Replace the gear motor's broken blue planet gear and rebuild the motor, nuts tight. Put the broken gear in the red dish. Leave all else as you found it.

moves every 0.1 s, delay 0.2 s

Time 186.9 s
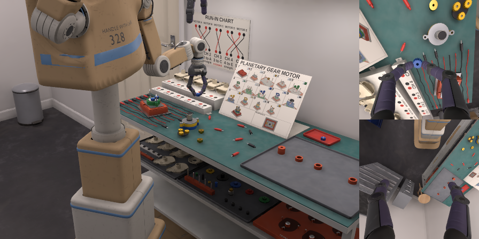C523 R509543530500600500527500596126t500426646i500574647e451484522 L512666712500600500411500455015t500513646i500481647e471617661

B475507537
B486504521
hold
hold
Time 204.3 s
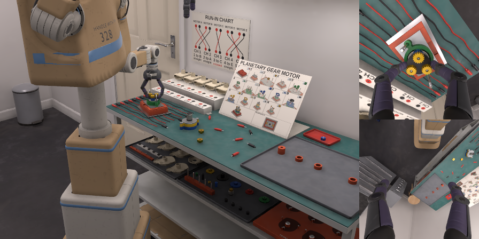C523 R505543548500600500514500599126t500426646i500574647e448485535 L461681742500600500400500509047t500532646i500468647e434618679

Lt500498500i500503500
L499498499t500500501i500501500
Lt500502500i500498500
L499497499t500504500i500496500
L499493499t500511500i500489500
L499487499t500516500i500484500
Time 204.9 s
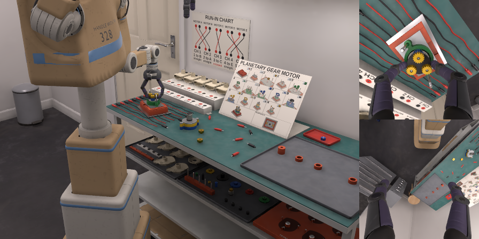C523 R505543548500600500514500599126t500426646i500574647e448485535 L461681742500600500400500509051t500534646i500466647e434618679

L499481499
L499476499i500493500
L499475499
L500477498
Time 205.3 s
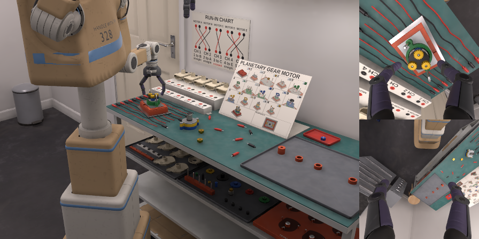C523 R505543548500600500514500599126t500426646i500574647e448485535 L461675742500600500400500509081t500549646i500452647e435618679

L503483494
L507489489
L514494480
L521498472
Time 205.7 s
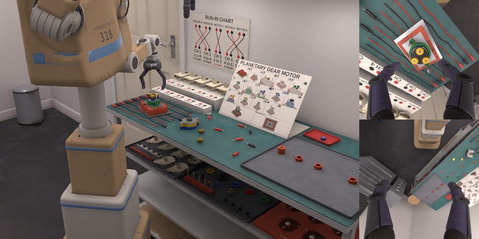C523 R505543548500600500514500599126t500426646i500574647e448485535 L462667740500600501400500509083t500550646i500451647e436618678

L529501462500499500500
L535503455
L538505451499499500500
L539506450499499499500
